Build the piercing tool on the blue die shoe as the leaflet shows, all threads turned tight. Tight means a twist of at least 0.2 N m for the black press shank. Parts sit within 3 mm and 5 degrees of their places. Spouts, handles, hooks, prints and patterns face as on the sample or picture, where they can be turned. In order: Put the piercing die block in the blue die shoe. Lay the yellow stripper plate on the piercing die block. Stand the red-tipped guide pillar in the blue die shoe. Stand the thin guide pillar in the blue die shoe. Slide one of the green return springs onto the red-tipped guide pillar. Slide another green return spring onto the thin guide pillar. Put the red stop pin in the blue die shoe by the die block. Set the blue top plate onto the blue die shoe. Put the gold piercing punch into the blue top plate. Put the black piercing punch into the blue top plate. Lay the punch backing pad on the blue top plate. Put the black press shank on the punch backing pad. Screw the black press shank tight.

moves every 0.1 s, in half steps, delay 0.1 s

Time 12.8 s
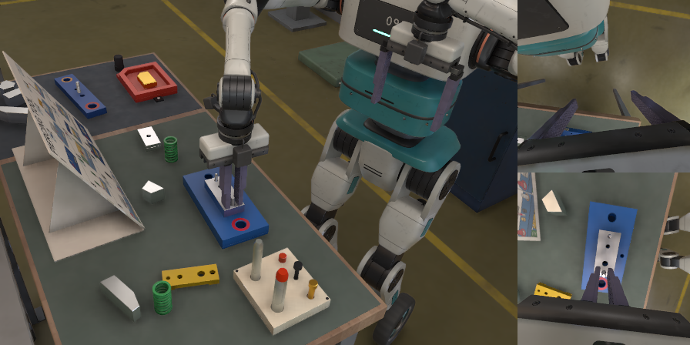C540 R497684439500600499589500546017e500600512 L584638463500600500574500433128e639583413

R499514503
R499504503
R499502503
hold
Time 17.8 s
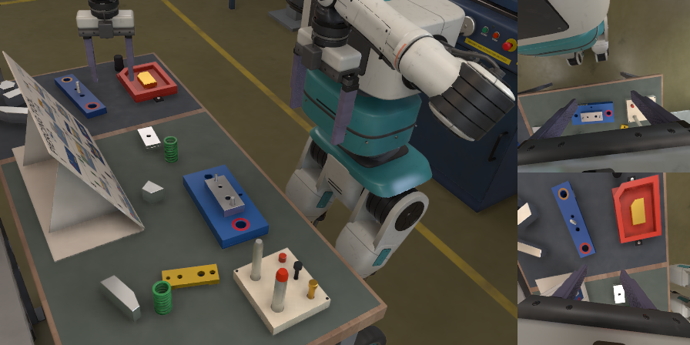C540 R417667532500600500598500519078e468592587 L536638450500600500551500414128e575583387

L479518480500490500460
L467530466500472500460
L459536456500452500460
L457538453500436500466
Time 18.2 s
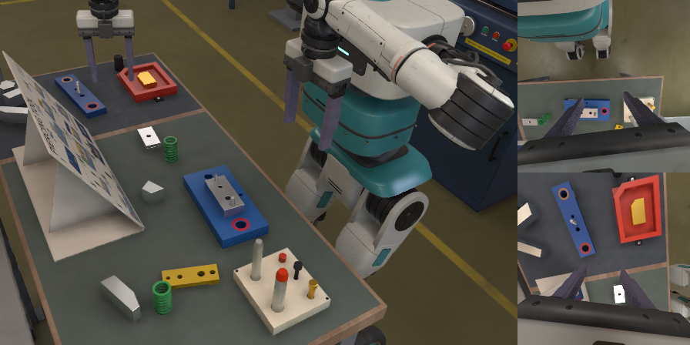C540 R417667532500600500598500519078e468592587 L531643445500600500563500423083e575586386

L457538456498426501500e508510493
L458538457498422501500e504508495
L457536456498422501500e502512495
L458536455500422500500e498512497
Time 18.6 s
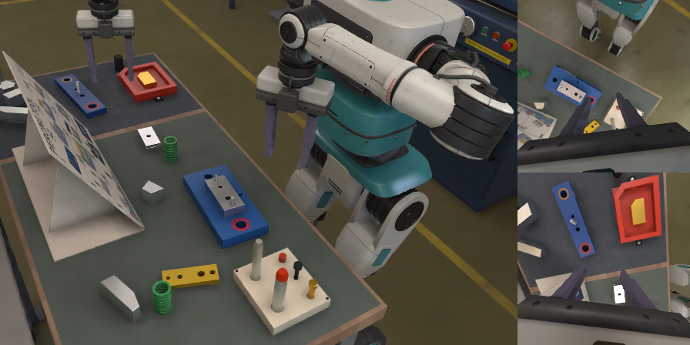C540 R417667532500600500598500519078e468592587 L521651435501600500595500468060e576589384

L459536456500422500500e496512497
L458536457499422503500e493512499
L458538457498422501500e491510500
L458536457498422501500e488508502
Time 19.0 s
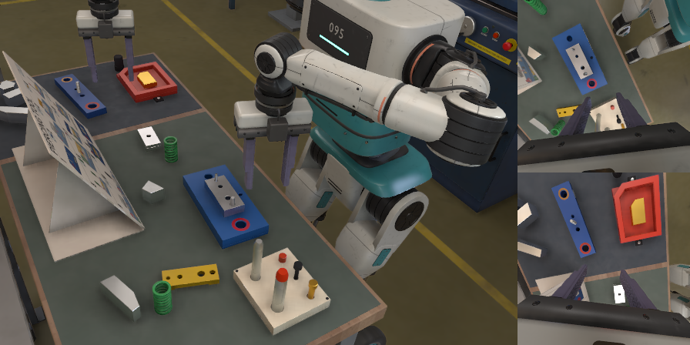C540 R417667532500600500598500519078e468592587 L511660424501600500594499534060e574593384

L458536457498422501500e488508502
L458536457498422501500
L459538456498422501500
L459538456499422503500
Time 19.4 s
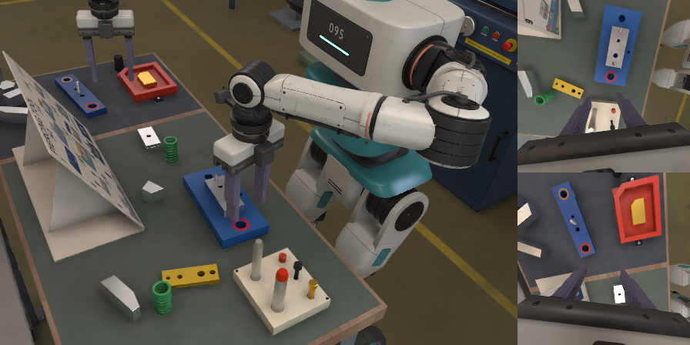C540 R417667532500600500598500519078e468593587 L503667416501600500564500577060e571594385

L459538456499422503500
L460538458498422501500
L461542463500424500500
L460548461500434500500
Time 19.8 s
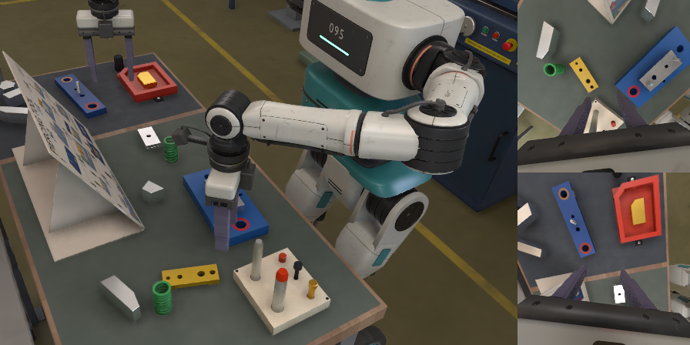C540 R417667532500600500598500519078e468593587 L493677406501600500503500600060e564600387

L464552461498448501500
L475546473498470501500
L485536486499490503500
L493518495
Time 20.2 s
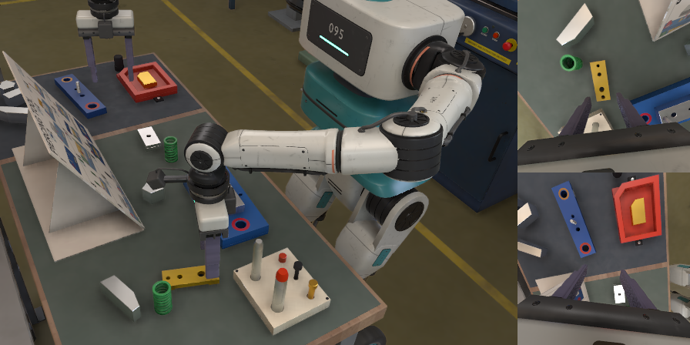C540 R417667532500600500598500519078e468593587 L487686400501600500478500598060e560604388

hold
hold
hold
hold
L499510498
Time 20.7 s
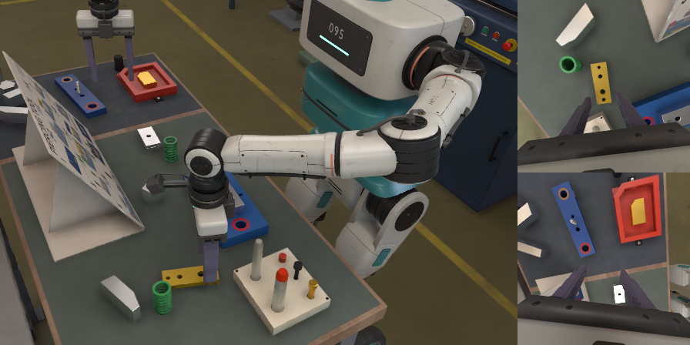C540 R417667532500600500598500519078e468593587 L487688399500600500478500598060e560605388

L501520497
L502528499e497504502
L502530499e497504502
L500524500e492510502
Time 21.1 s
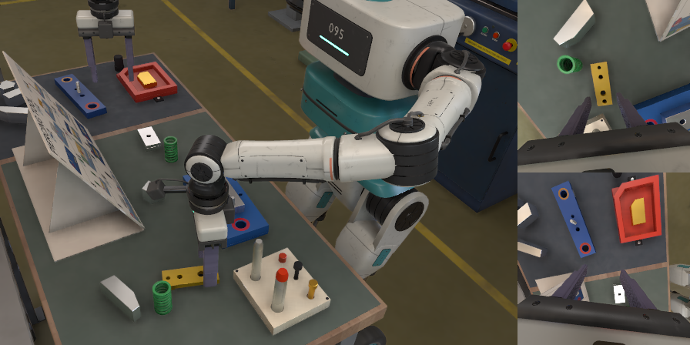C540 R417667532500600500598500519078e468593587 L487691399500600500478500598060e559606388

L500518500
hold
L500502500
L500500500500500500460
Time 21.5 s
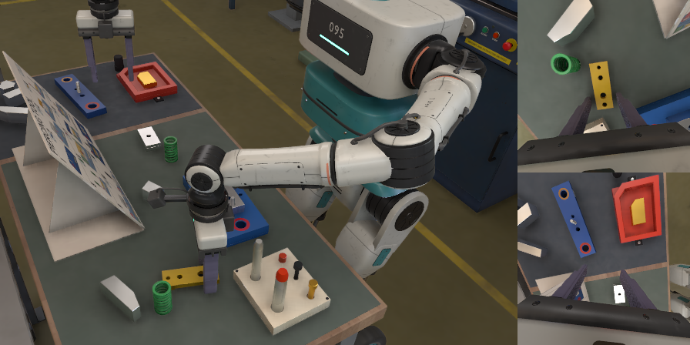C540 R417667532500600500598500519078e468592587 L487695399500600500478500598060e559608389

L500500500500500500460
L500500500499500498460
hold
L500500500500500500460
L500500500500500500490
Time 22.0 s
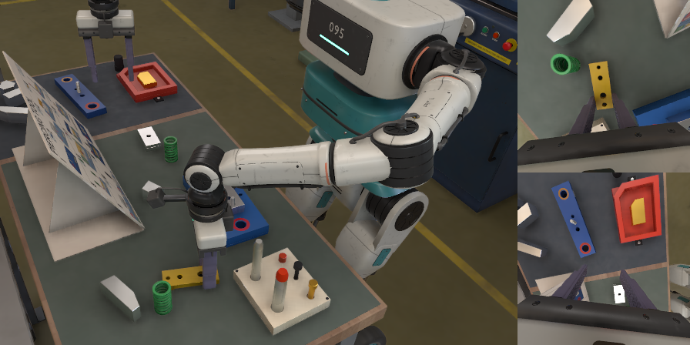C540 R417667532500600500598500519078e468592587 L487695399501600500478500598038e558608389

L500500500500500500490
L500500500500500500490
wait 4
L500488500
L500472500
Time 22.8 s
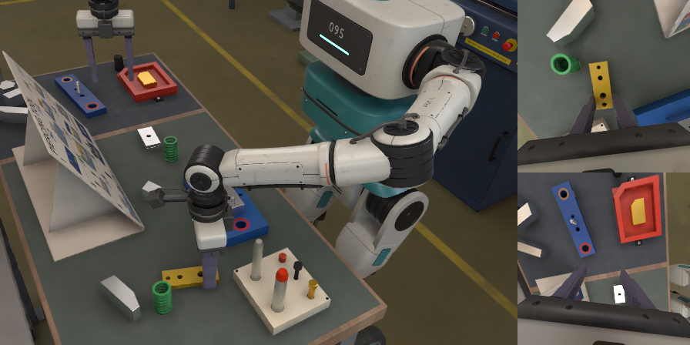C540 R417667532500600500598500519078e468592587 L487695399501600500478500598038e558608389

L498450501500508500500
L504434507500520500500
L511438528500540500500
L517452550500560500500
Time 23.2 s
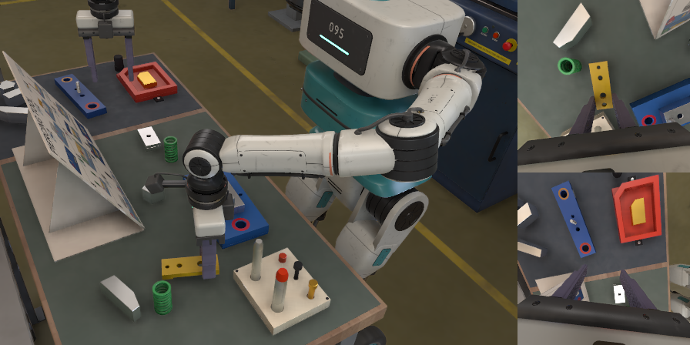C540 R417667532500600500598500519078e468592587 L487686400501600500485500599038e560604389

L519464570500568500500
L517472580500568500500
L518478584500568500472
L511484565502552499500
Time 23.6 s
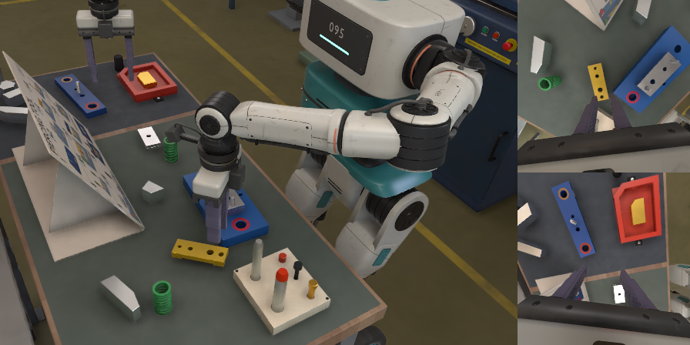C540 R417667532500600500598500519078e468592587 L491677416500600499539501592028e560599389

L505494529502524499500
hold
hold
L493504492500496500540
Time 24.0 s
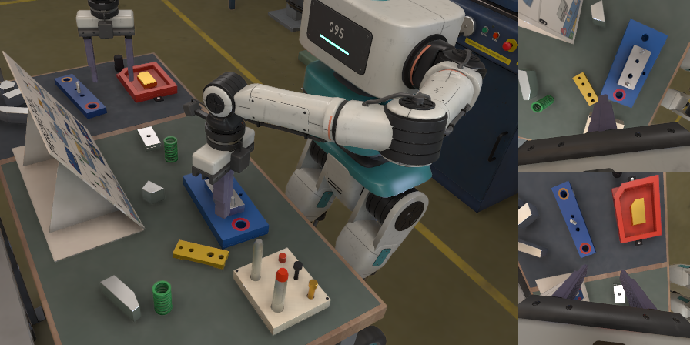C540 R417667532500600500598500519078e468592587 L493675422500600499555501584000e560599389

L488510484500490500540
L480522472500478500540
L474532462500466500540
L472538463501460502540
